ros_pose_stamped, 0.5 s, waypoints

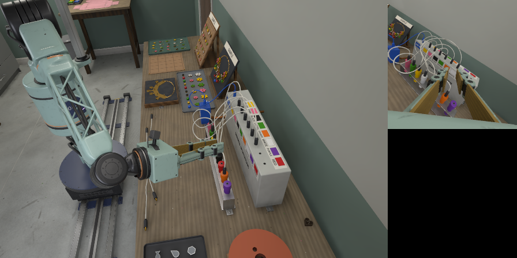R 1082 22 241, 33 90 -28, 92 -24 31, 26. Camera 1433 -450 844, -51 55 -66, 77 63 -7
pose: {position: {x: 1.0820, y: 0.0225, z: 0.2412}, orientation: {x: -0.574, y: -0.560, z: -0.540, w: 0.256}}
gripper: {position: 0.0262}

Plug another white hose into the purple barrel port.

pose: {position: {x: 0.9664, y: 0.0478, z: 0.2181}, orientation: {x: -0.333, y: -0.830, z: -0.437, w: 0.093}}
